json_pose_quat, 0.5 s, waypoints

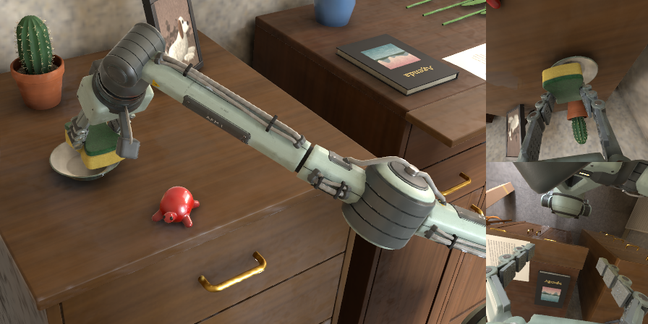R 332 34 183, 0 0 -100, 0 100 0, 116. L 604 695 67, 61 0 -79, -1 100 -1, 47. Camera -159 981 592, 65 -48 -58, -56 -83 5
{"right": {"position": [0.332, 0.034, 0.183], "rotation": [0.000, 0.000, 1.000, 0.001], "gripper": 0.116}, "left": {"position": [0.604, 0.695, 0.067], "rotation": [0.324, -0.004, 0.946, -0.004], "gripper": 0.047}}

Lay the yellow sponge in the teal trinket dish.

{"right": {"rotation": [0.000, 0.000, 1.000, 0.000]}, "left": {"position": [0.603, 0.709, 0.052], "rotation": [0.325, -0.002, 0.946, -0.001], "gripper": 0.045}}
